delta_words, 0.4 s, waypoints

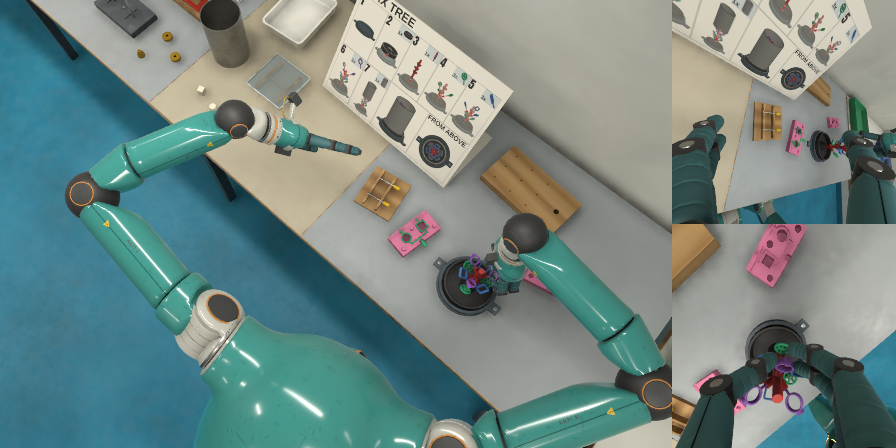R 327 1097 261, 8 99 -6, 11 -7 -99, 13, tips 0 -15 145, 12 12 145, -12 17 147. L -18 1036 526, 76 64 8, 60 -66 -46, 126, tips 0 74 146, 12 -73 147, -12 -73 147. Base. Camera 1236, -1 95 32, 100 1 0

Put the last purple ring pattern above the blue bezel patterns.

R right 5 up 12 near 1 open 8t500496500i500504500m500504500 L left 61 up 6 away 77 tipaway 8 ccw 11 tipleft 9t500501500i500499500m500499500
